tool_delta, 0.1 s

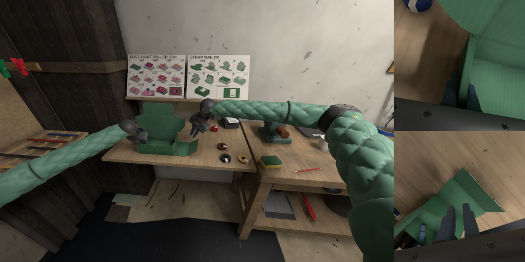R -22 434 666, -38 91 16, 70 40 -59, 14. L -343 512 697, 5 83 56, 100 0 -9, 9. Base. Head -8 31. Camera 540, 0 52 85, 100 0 0

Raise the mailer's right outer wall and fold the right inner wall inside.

R514517503504494483496 L499501502500501500497 E501500
